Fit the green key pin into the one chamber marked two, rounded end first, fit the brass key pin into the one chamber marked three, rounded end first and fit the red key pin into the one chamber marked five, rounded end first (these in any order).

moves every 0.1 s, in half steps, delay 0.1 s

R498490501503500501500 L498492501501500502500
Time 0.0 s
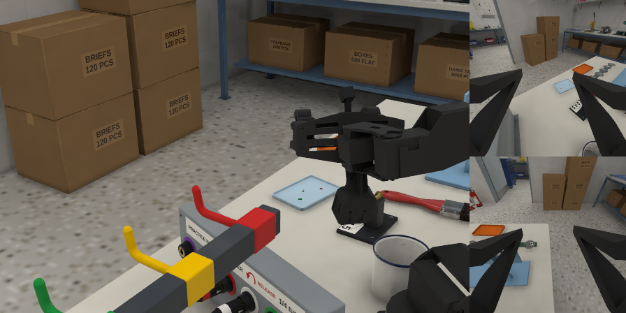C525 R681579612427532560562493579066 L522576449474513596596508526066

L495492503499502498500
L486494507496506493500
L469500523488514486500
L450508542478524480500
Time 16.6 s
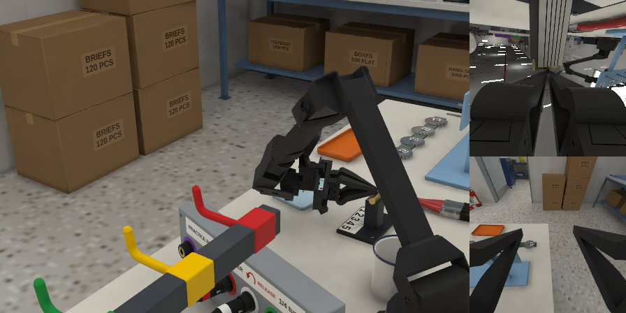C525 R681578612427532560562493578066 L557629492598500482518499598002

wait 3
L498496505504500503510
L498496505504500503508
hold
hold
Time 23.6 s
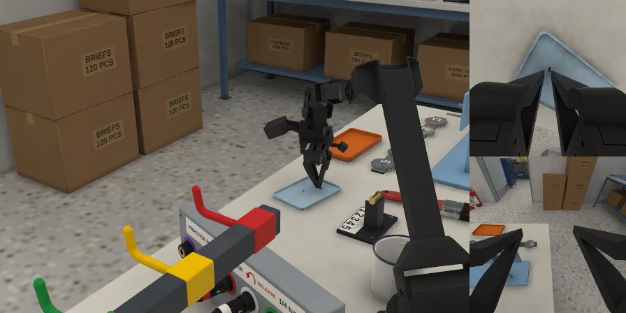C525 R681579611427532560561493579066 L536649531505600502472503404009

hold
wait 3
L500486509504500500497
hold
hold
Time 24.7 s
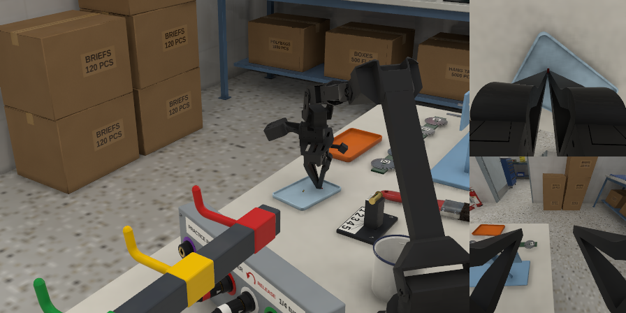C525 R681579611427532560561493579066 L536650531505600501473502404002

hold
hold
hold
hold
hold
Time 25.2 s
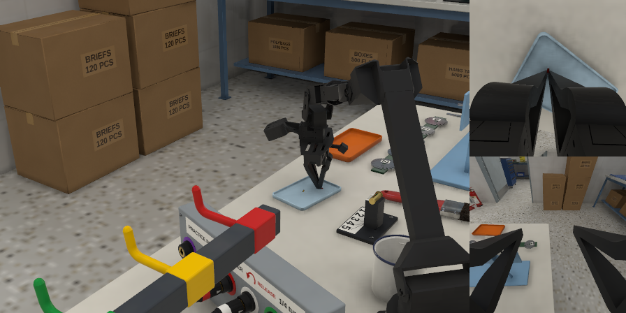C525 R681579611427532560561493579066 L536650531505600501473502404002

L499464512507500501490
L499442512510502502500
L500422504508512498500
L503404494508526494500
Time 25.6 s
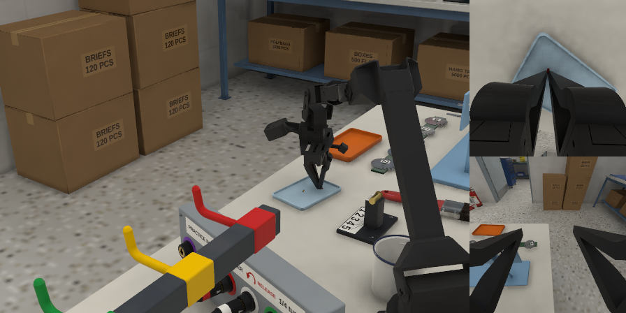C525 R681579611427532560561493579066 L536650530505600500473501404002

L507402478508548485500
L509412461505566475500
L511428447506578468500
L516440435505584461500
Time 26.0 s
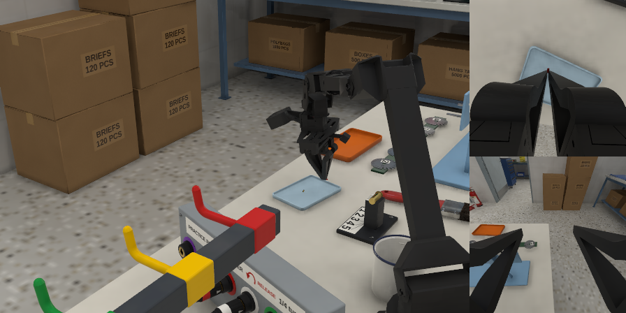C525 R681579611427532560561493579066 L538641527512599497451504413002

L521444432511588456500
L525444432515588451500
L526442434522588448500
L527442436530584446500
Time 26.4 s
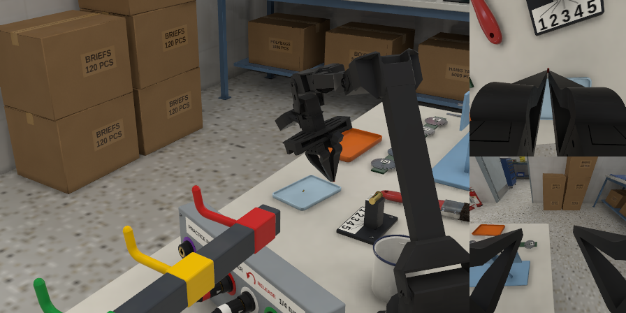C525 R681579611427532560561493579066 L542637516532594487417520448002

L526442439536582443500
L527444440541578440500
L528446445545574436500
L528448447549570434500
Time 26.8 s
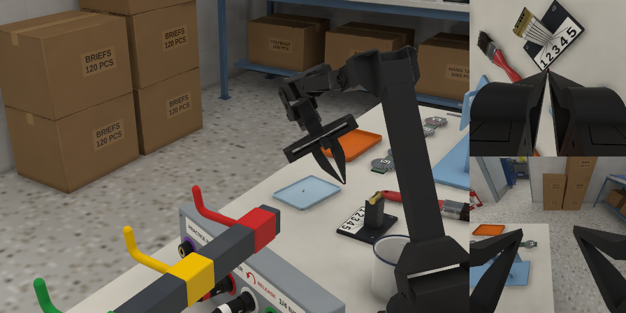C525 R681579611427532560561493579066 L546633506552583479415552496002

L526450450554564431500
L525452453559560431500
L521456455562552429500
L521458458566546427500
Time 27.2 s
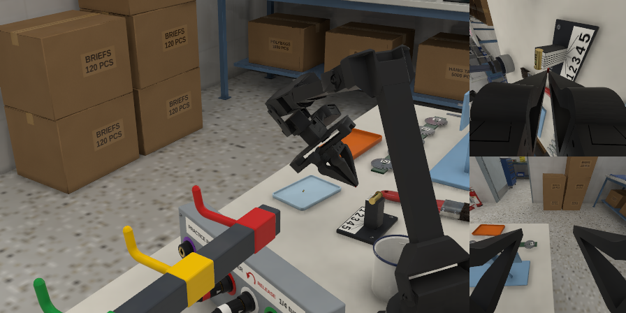C525 R681579611427532560561493579066 L551629497572565474448574542002

L516460462569540425500
L514462466571532424500
L509466470574524425500
L507468474573518428500
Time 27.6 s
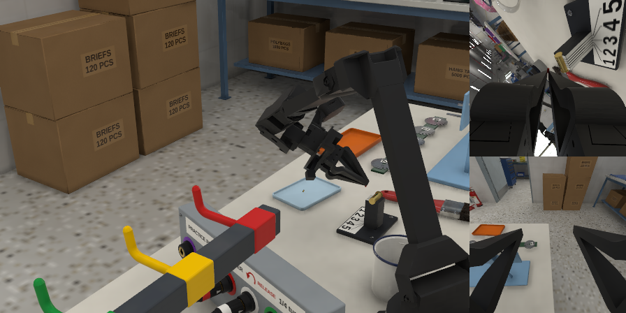C525 R681579611427532560561493579066 L554624491587542474493563577002

L501474481570510436500
L501480488566504441500
L499488494561498448500
L497494499555496453500
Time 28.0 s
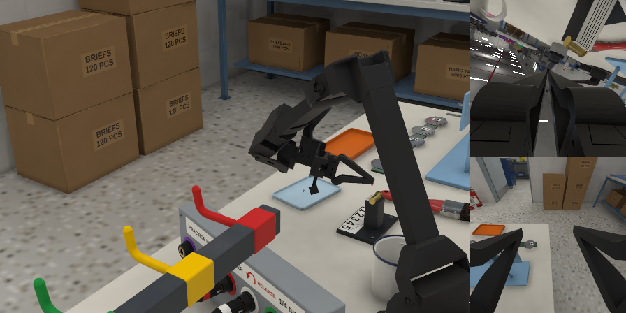C525 R681579611427532560561493579066 L555621487596518477518526595002

L499506507540494468500
L500516513523496479500
L503518514
L502514512506498495500
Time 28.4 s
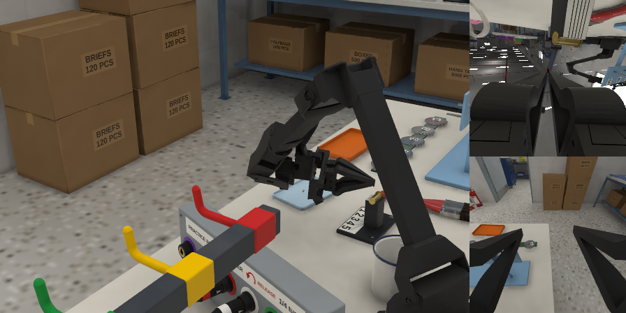C525 R681579611427532560561493579066 L555623488598503481519498598002

L502506512
L502502512
hold
L503496510
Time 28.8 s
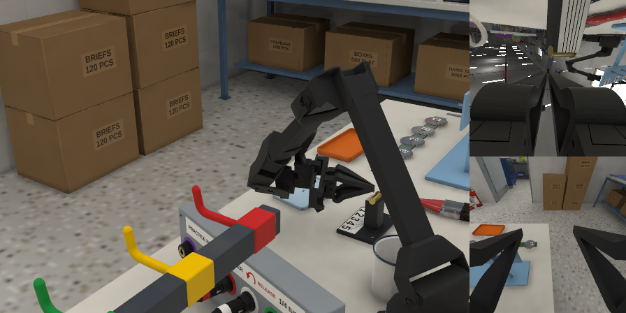C525 R681579611427532560561493579066 L555626489598500482518498598002

hold
hold
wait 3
L500496509
L501498511
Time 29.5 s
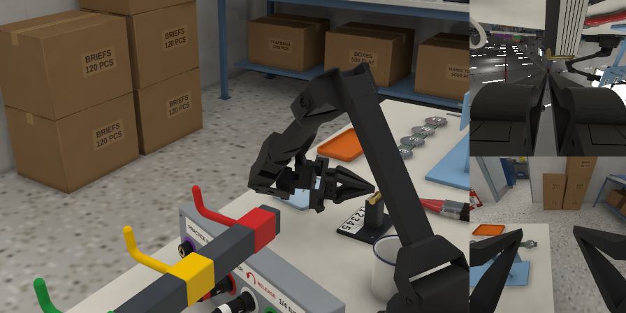C525 R681579611427532560561493579066 L555626489598500483517498598002

L502500512
L502502512
L502502512
L502502512
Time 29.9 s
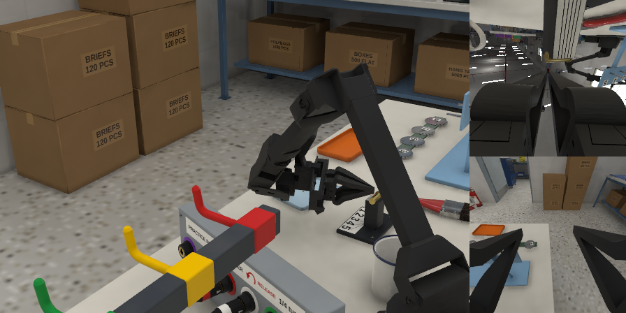C525 R681579611427532560561493579066 L555627489598500483517498598002

hold
L503496510
L502496508
L502496508
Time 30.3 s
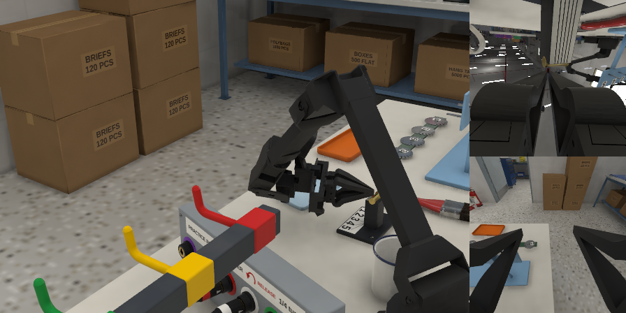C525 R681579611427532560561493579066 L555628490598500483517498598002

L501498506
L501498506
L500500504
L498502505
hold
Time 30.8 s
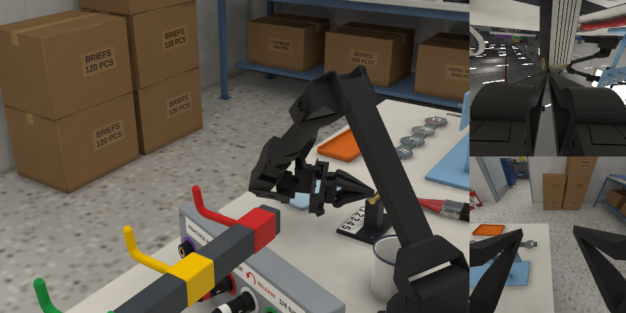C525 R681579611427532560561493579066 L555629490598500483517497598002

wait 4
L498506505
L498508505
L498508505502500504500
hold
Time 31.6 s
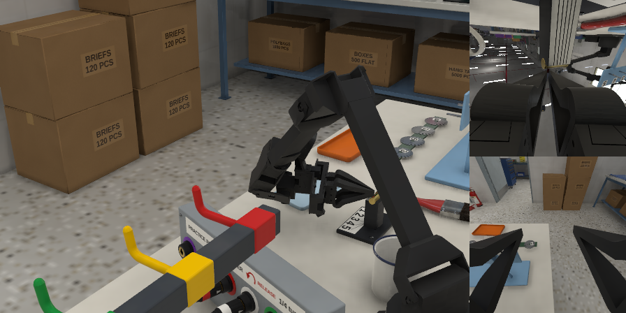C525 R681579611427532560561493579066 L555629490598499482518496598002

hold
hold
hold
L497510504
hold
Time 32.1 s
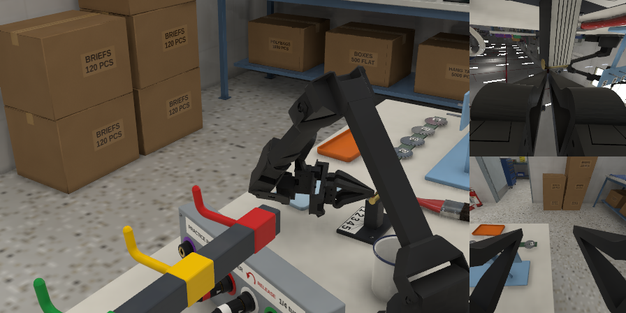C525 R681579611427532560561493579066 L555629490598499482518496598002

L498512501
hold
hold
hold
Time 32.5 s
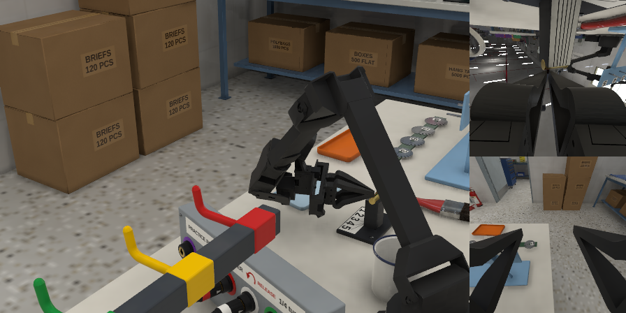C525 R681579611427532560561493579066 L555629490598499482518496598002

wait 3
L498512501
L497514499
hold
L497514499
L497514499
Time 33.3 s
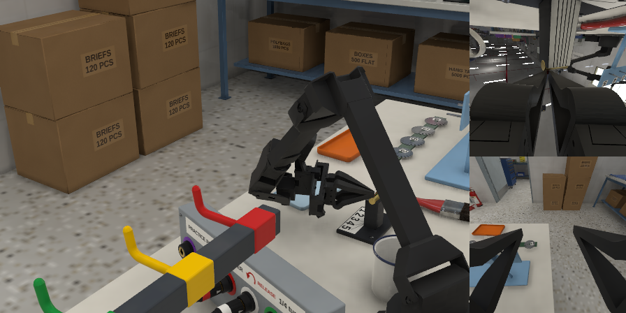C525 R681579611427532560561493579066 L555629490598499482518496598002

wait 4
L499488503504500500500
hold
hold
hold
L499488503504500500510
L499488503504500500508
hold
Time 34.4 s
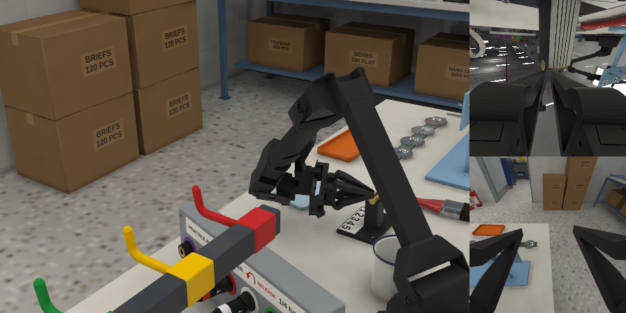C525 R681579611427532560561493579066 L555629490598499482518496598011

hold
hold
hold
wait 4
L498484501503500505514
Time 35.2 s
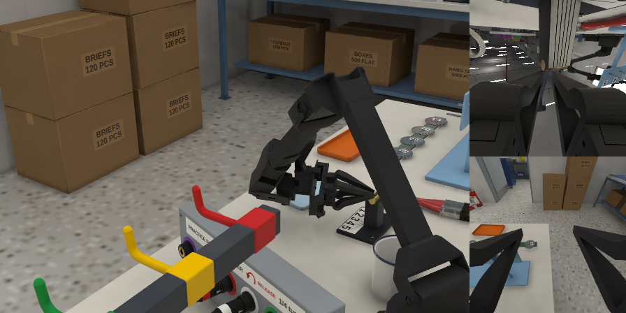C525 R681579611427532560561493579066 L555629490598499482518496598010

L498478501502500508500
L498464501498500513500
L498448501486500516500
L500452500466500525500
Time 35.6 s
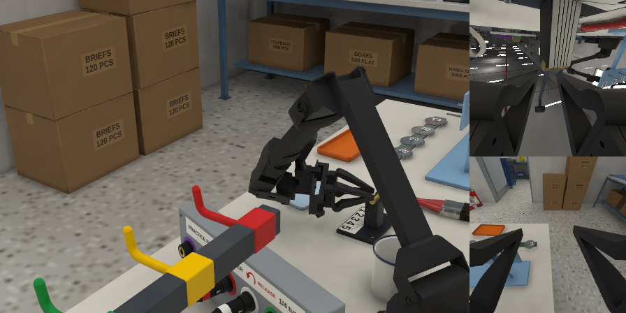C525 R681579611427532560561493579066 L555629490598501482518498598024

L501468502445500533500
L504486503431498541500
L505496504425496546500
L502504508422494550500
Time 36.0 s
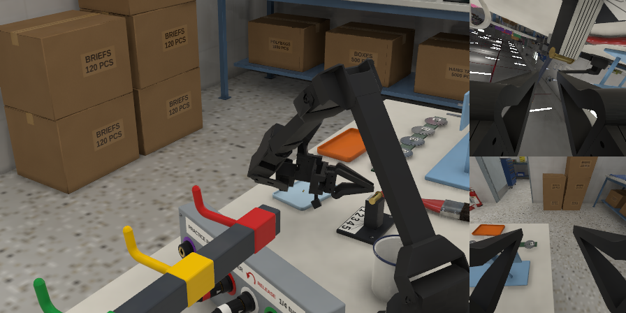C525 R681579611427532560561493579066 L555626490598509481516530594024

L498508510421490553500
L493514513421486555500
L490522512419482561500
L486530512417478562500
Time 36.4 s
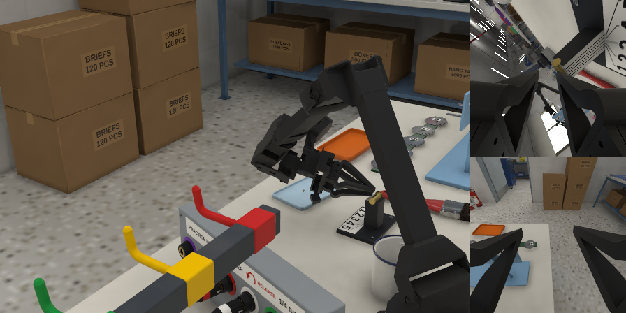C525 R681579611427532560561493579066 L556629490595524478498573569023

L483530511421474564500
L476538510422468566500
L467544511423462568500
L458548511425456571500
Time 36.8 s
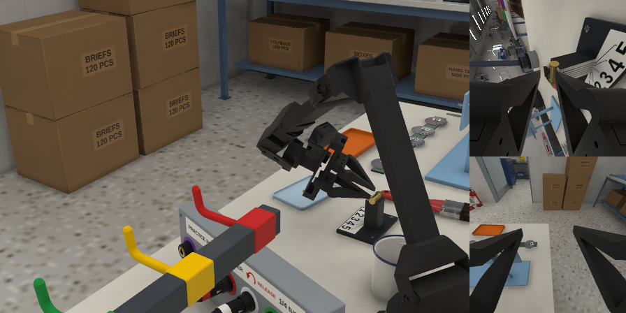C525 R681579611427532560561493579066 L556631492588539474467591526019

L448552514427452572500
L439558516431446575500
L427562520434440577500
L416566526438432580500
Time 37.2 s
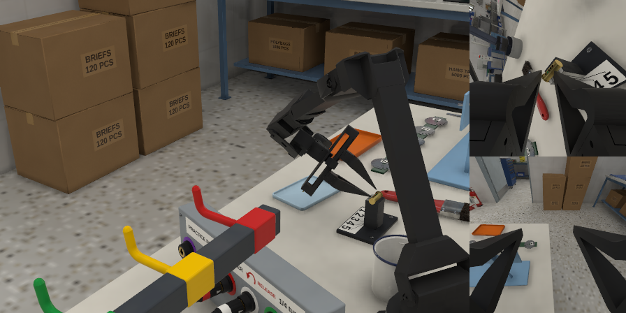C525 R681579611427532560561493579066 L557631494580553471441577478015

L500486504506502499500
hold
L496486500536520474496
hold
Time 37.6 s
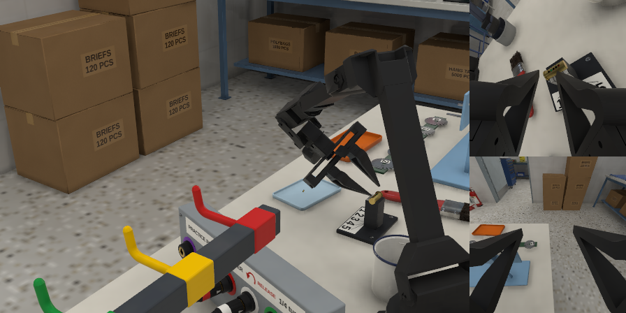C525 R681579611427532560561493579066 L558631494575558469434566464023

hold
L499476503504500500509
L499458503505498502500
L496442505501494506500
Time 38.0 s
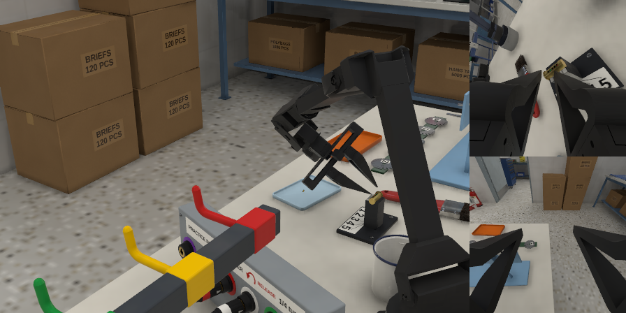C525 R681579611427532560561493579066 L557631494577556471437570468020

L490430507496488514500
L483442516484476526500
L475464522471462540500
L470484525463450549500
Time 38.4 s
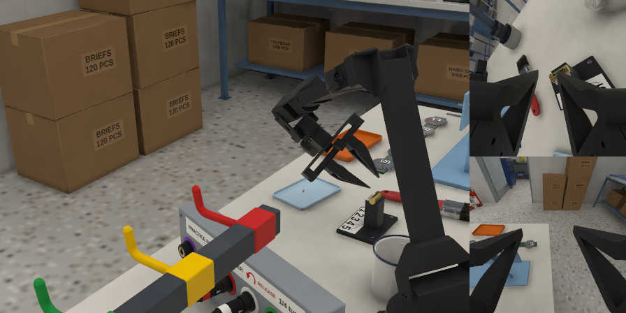C525 R681579611427532560561493579066 L556626494576558471435564459024

L469496527460444553500
L467502531461440554500
L464508535462434556500
L460510537463430558500
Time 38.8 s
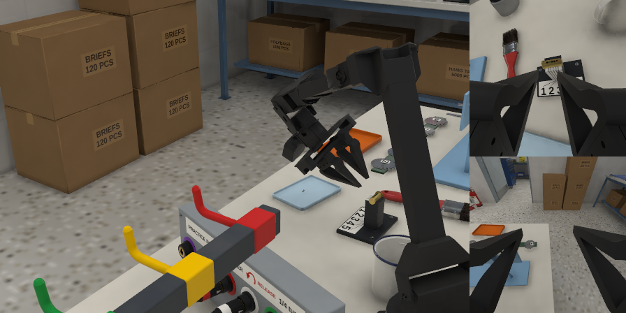C525 R681579611427532560561493579066 L552628497567570474440531426024

L459512538465426559500
L456510541469422557500
L454508542472420555500
L452502546479416554500
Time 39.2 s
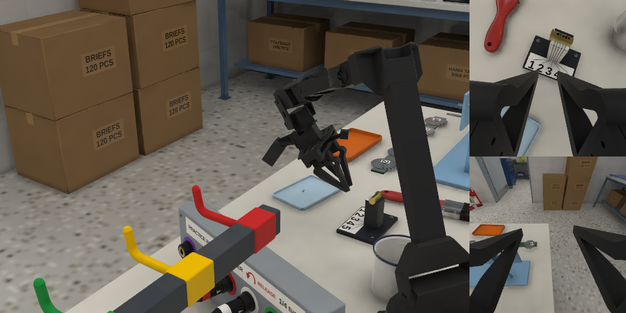C525 R681579611427532560561493579066 L545634501553582479473493404024

L450500547482414552500
L449496549488412549500
L448492552493412547500
L447488555498412544500
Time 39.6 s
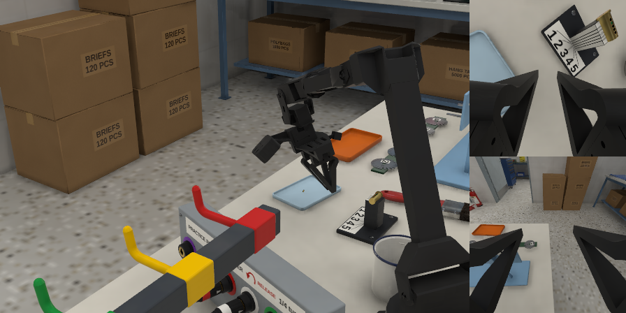C525 R681579611427532560561493579066 L538638506536592486526476406024

L450488556502414542500
L457490556505422536500
L464494557510430531500
L472500558511438526500
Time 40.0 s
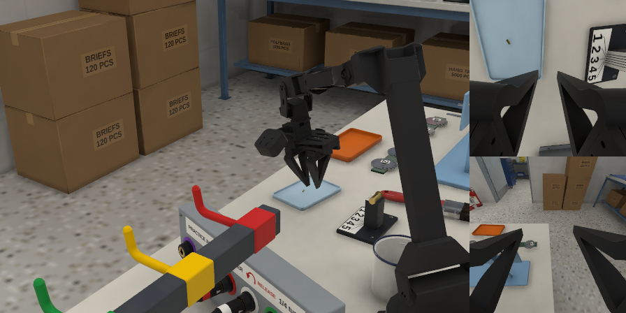C525 R681579611427532560561493579066 L530639512518598495572484433024

L476504558511444521500
L486510555510462515500
L497514549510480511500
L505512540
